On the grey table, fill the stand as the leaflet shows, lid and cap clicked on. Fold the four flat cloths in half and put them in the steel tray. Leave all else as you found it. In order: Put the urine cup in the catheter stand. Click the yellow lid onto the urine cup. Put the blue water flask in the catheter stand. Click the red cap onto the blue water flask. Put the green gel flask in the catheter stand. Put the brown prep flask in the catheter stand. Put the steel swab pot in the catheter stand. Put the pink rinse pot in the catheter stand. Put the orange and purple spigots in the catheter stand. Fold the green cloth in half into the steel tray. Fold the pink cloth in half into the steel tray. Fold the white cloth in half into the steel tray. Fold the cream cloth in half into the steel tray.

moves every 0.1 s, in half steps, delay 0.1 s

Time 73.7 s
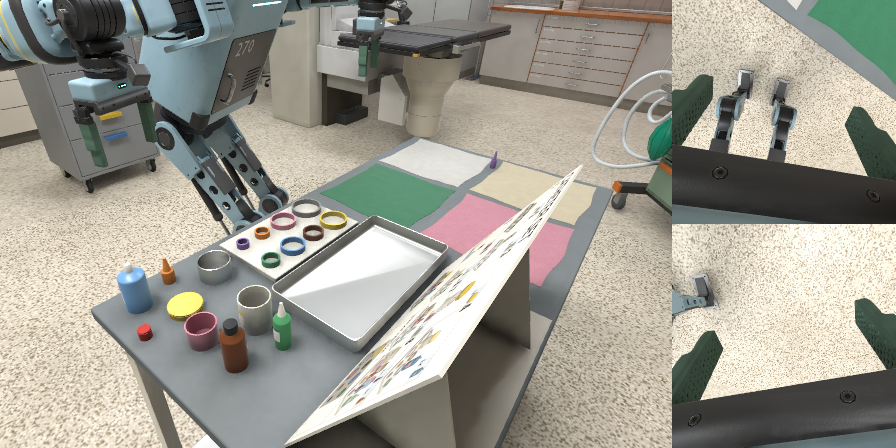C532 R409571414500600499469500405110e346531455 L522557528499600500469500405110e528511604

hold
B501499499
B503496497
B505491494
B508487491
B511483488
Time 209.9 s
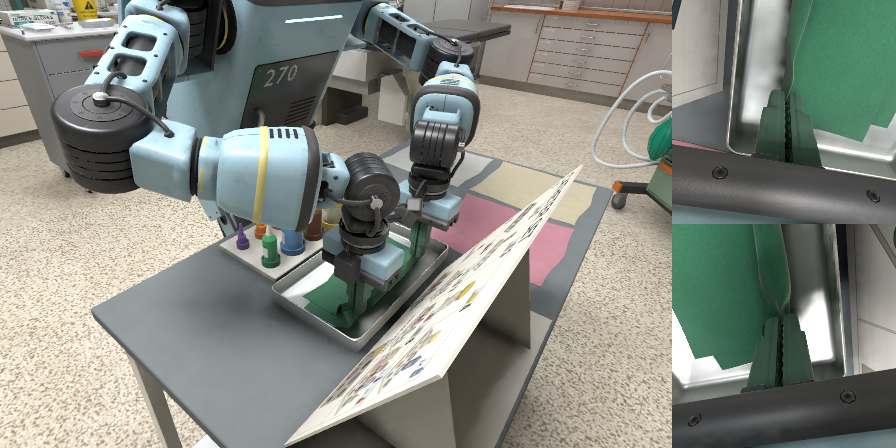C532 R512614363500600500579500438002e436541358 L540613400500600499422500563002e559541474

L506504495
hold
R500502500
hold
R500502500500500500516 L500500500502500499516
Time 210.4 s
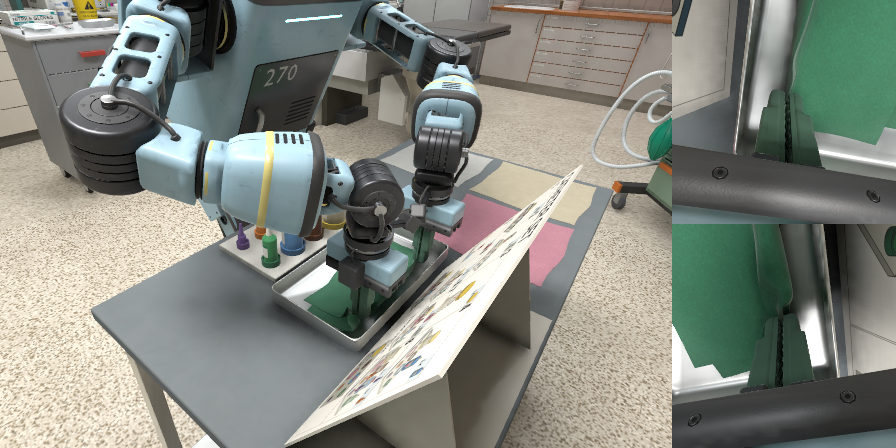C532 R513615363500600500579500438002e438542358 L541614399500600499422501563002e558541473

hold
hold
hold
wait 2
R502492499 L502494499
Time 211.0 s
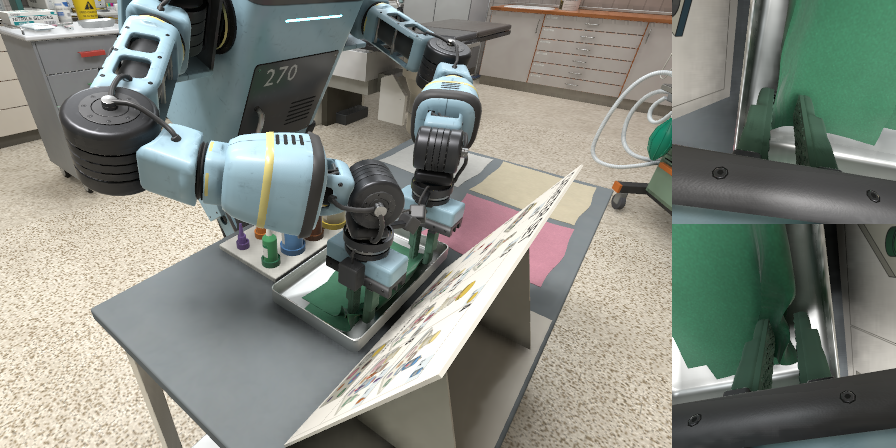C532 R513615363500600500579500438018e438542358 L541614399500600500422501563018e557541473

R505484496 L505484496
R508474494 L508474494
R508466494 L508468494
R506458495 L505460496
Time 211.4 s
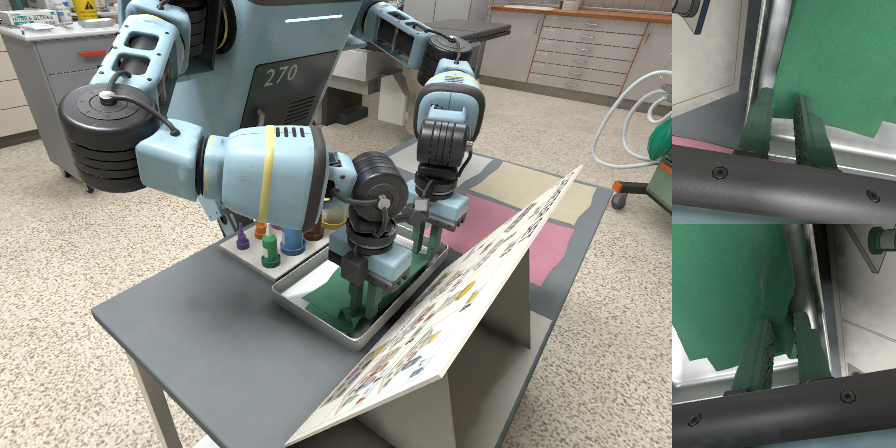C532 R514611362500600500579500438018e438541358 L543610399501600500422501563018e558539473

R503454497500500500511 L502454499500500500511
R500450500 L500450500
R500452500500500500520 L502452499500500500513
R500458500 L501456502
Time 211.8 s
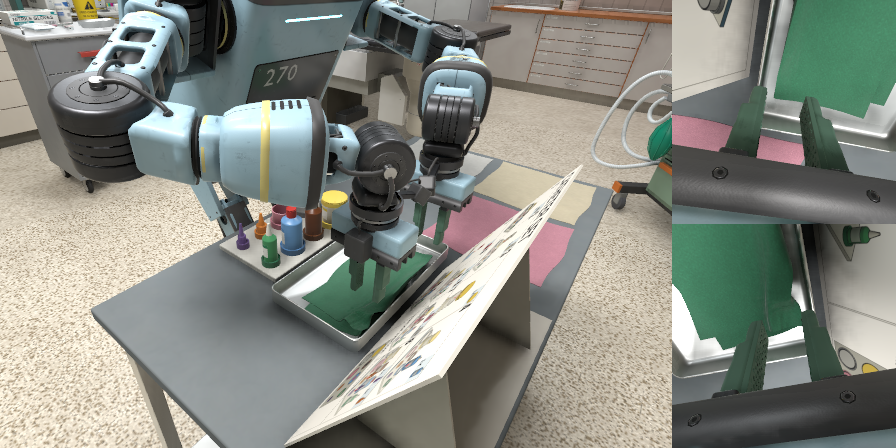C532 R514601361500600500578500438036e438537357 L543600398501600500422501563036e560535473

R500464500501500502511 L500462500501500502511e507474502
R500470500e502482496 L500470500
R500478500 L500480500500500500500
L500490500
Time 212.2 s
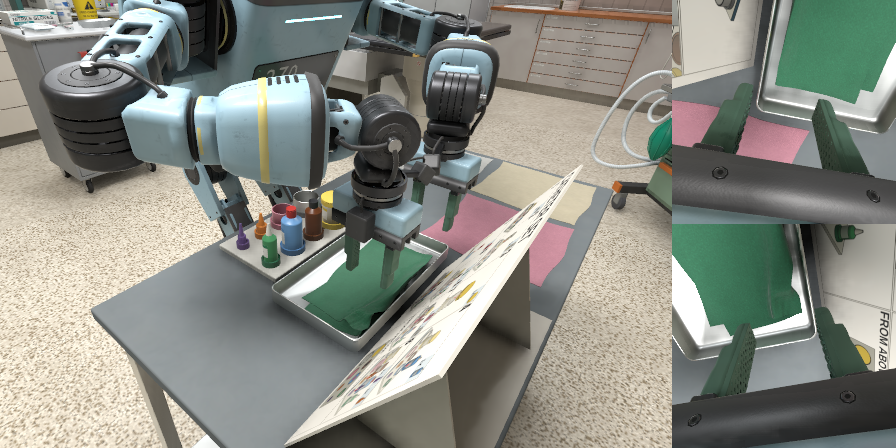C532 R514593361500600500578501438050e438534356 L543592398500600500422500563051e561530473

R500498500
hold
hold
R506500508 L506500508
R514498517 L514498517
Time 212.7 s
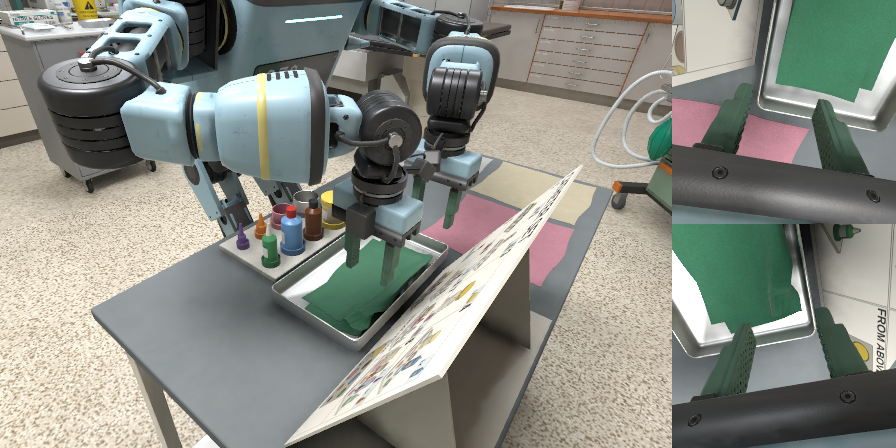C532 R514593361499600500578501438050e438533356 L543592398500600500422500563051e561529473

R525496526 L525496526
R531496534 L532496536
R539496543 L540496545
R545494551 L546496552
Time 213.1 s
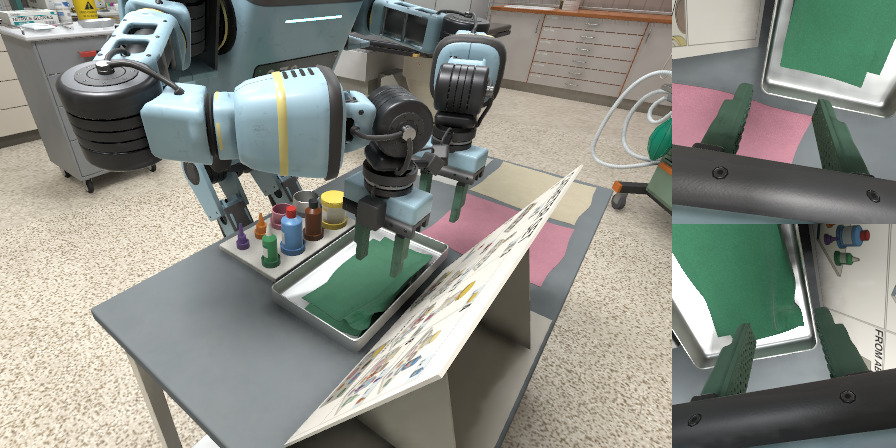C532 R519592366499600501578501438050e443534357 L548591403500600500422500563051e567529478

R550494557 L552494559e551490561
R554494562 L555494563e550488563
R555494563 L558494563e545492566
R557494562500500500497 L558494563500500500497e541496568
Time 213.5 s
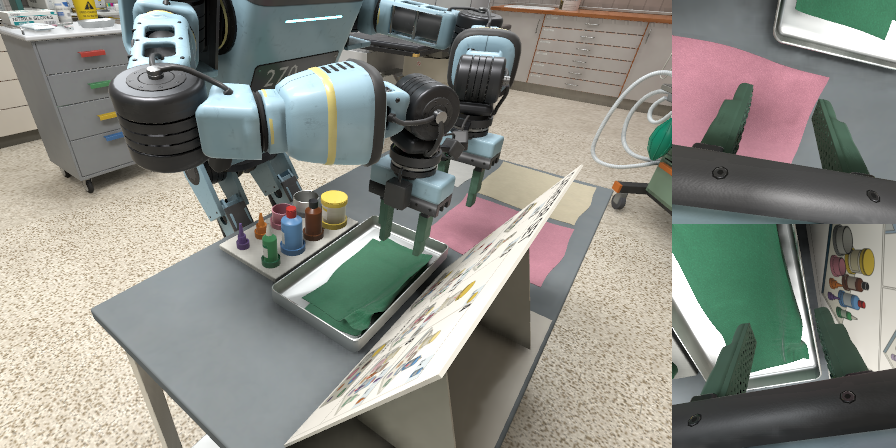C532 R530591379499600501578501438050e455535360 L559590416500600500422500563051e578527491

R560494559 L560494559e535494564
R560496559 L562498558
R562496555 L563498557
R563498554e567494540 L566498554
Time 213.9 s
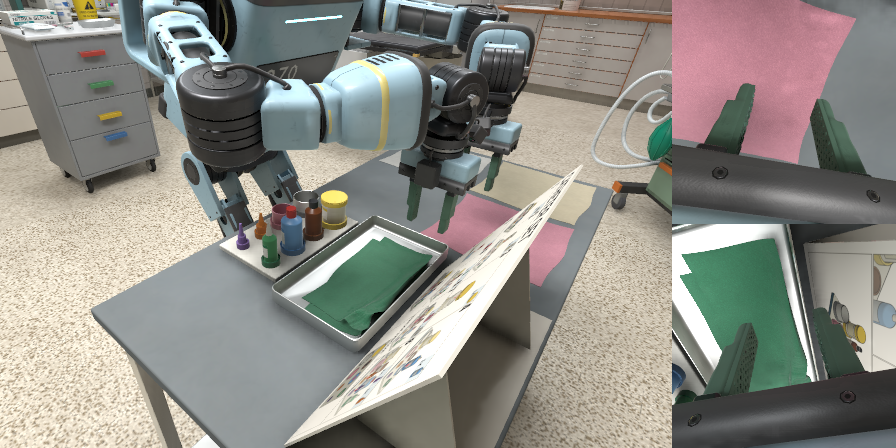C532 R542590392499600500578501438047e470536366 L572589429500600499422501563048e586527506

R566500554 L568500553
R566500551 L566500551
R564502548 L562500550
R558500545 L557500543e509492542
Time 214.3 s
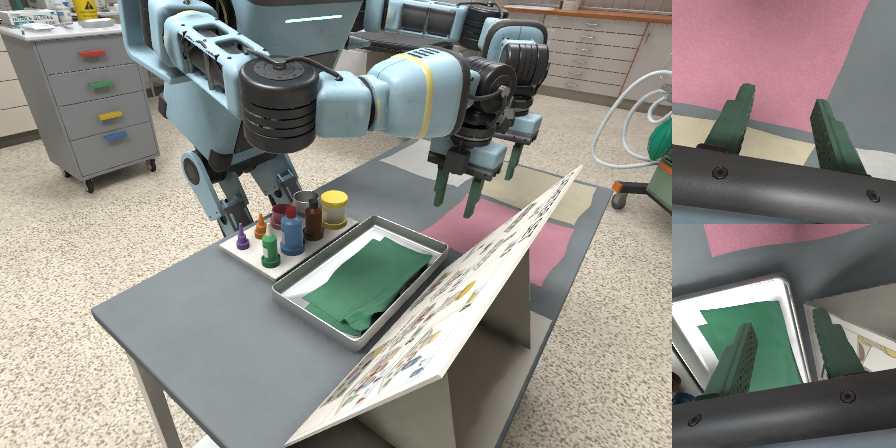C532 R557589404499600500578501438047e485535376 L586589441500600499422500563048e590526519

R551500539 L549500537
R540500532 L541500531
R529502522 L531502524
R521500516 L521500516
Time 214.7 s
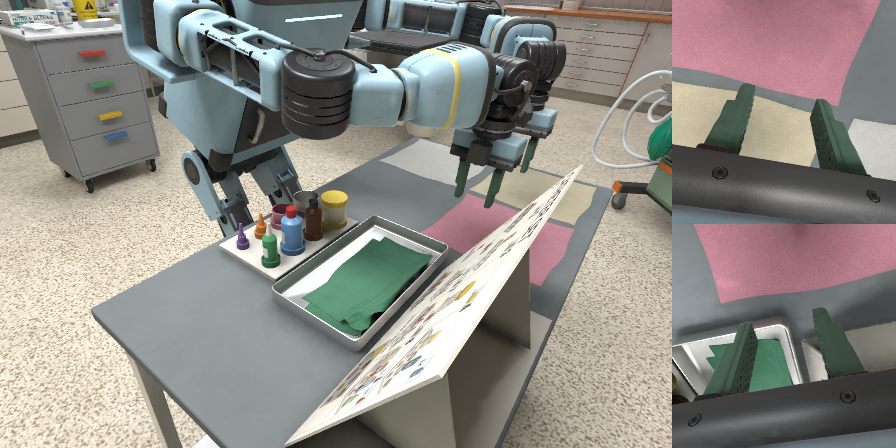C532 R568590413499600500578501438047e495534387 L597589450500600499422500563048e591525527

L511498507
R503500503
L500500500
hold
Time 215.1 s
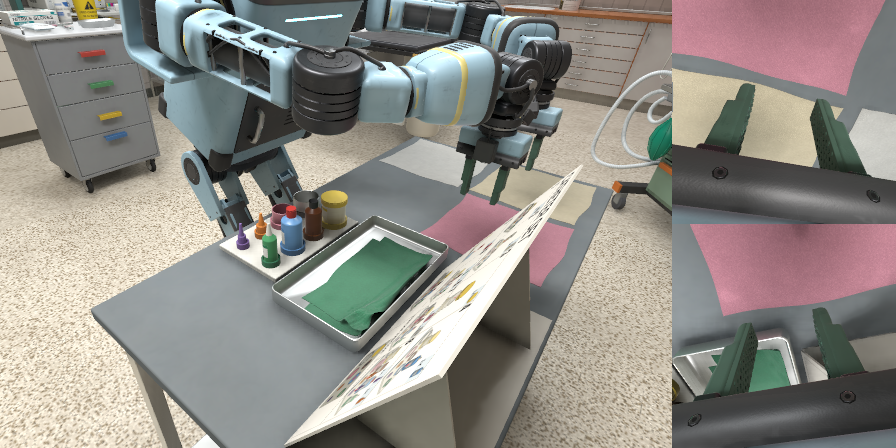C532 R570589415500600500578500438047e497534390 L600588452500600499422500563048e592525529

L500502500
R503510497 L503510497
R508520494 L505520493
R511534491 L509534489
R513542487 L514542488501500502500
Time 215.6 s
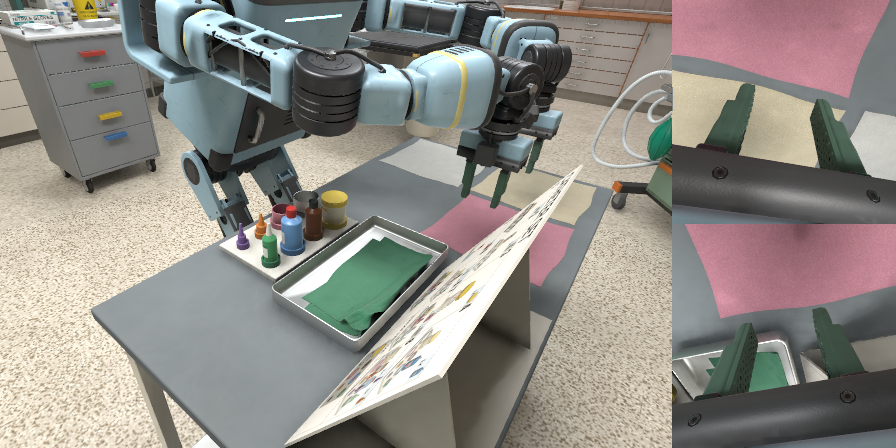C532 R571592414500600500578500438047e498535391 L601591451500600499422500563048e591526528

R514548486 L514548488
R515550487 L513550487
R514550488 L513550487
R511550491498500501500 L509550489502500499500e492518478
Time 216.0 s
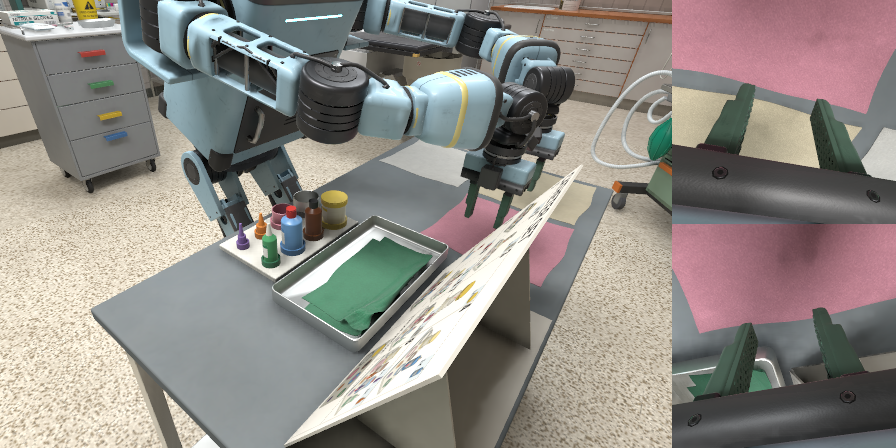C532 R574602411500600500578500438047e499539395 L603601449499600500422499563048e590532524

R508550494 L508550494e493518482
R505548496 L505548496e494520487
R502540499499500498500 L502540499
R500528500 L502526499
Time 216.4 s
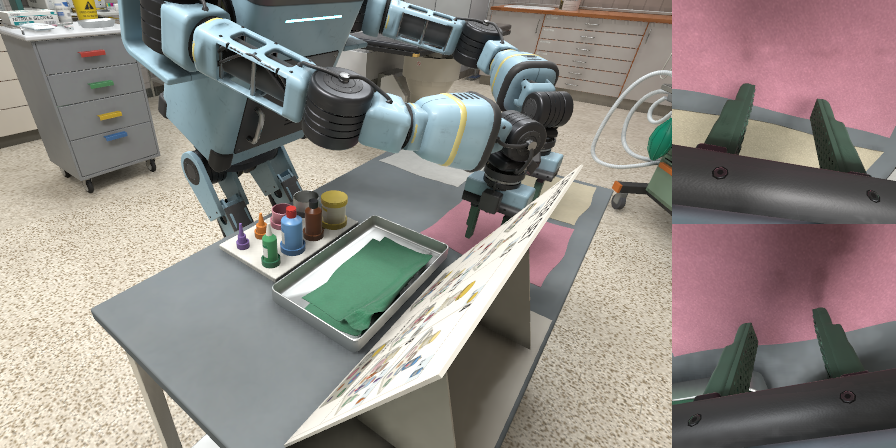C532 R576613410499600499578501438047e501544400 L605612447500600501422499563048e589536519

R500520500 L500518500
R500514500 L500514500
R500512500 L500512500
R500510500 L500510500
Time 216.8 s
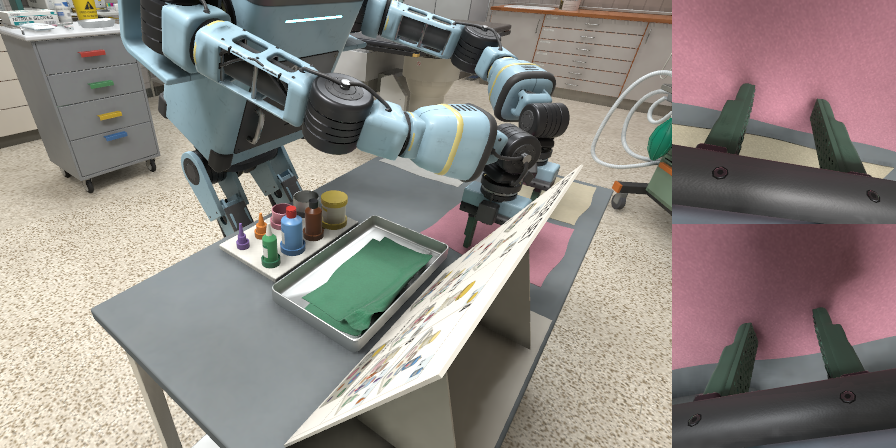C532 R576617410500600499579500438047e501546402 L605616447500600501422499563048e588539519

R500510500 L500506500
hold
L500502500500500500497
hold
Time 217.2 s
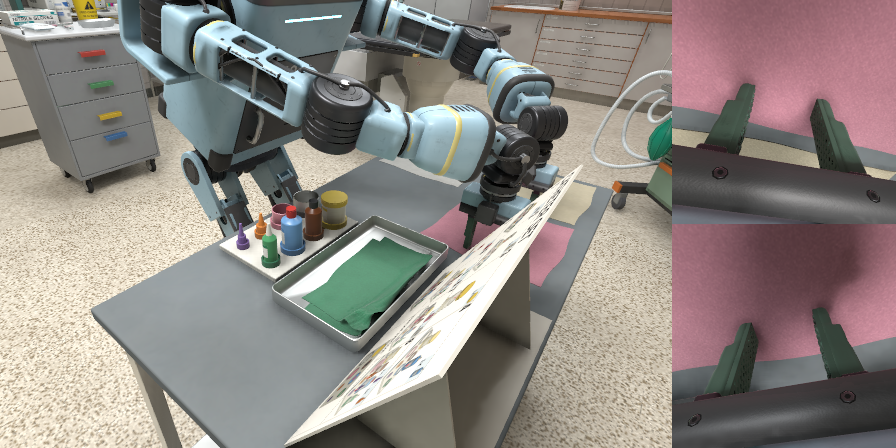C532 R576617410500600498578499438047e501546402 L605618447500600501422500563048e587539518

L502502499500500500490
hold
L502502499500500500509
hold
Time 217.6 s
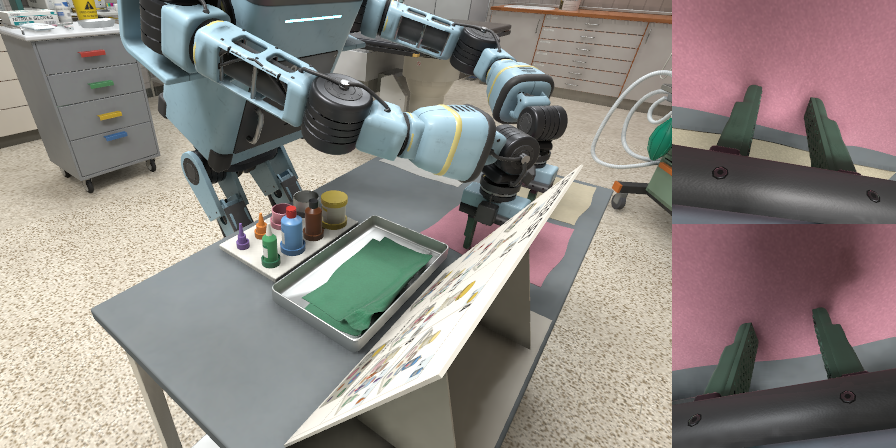C532 R576617410500600498578499438047e501546402 L605618447500600501422500563037e588539518

hold
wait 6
L502506499501500502500
L502510499
hold
